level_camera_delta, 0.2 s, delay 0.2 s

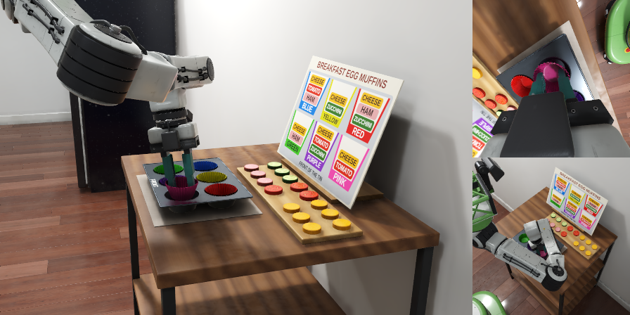R -113 384 1021, 15 98 -15, -99 16 5, 29. Base. Camera 442, 0 31 95, 100 0 0

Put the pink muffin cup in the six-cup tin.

R500524500500500500504 B500500500
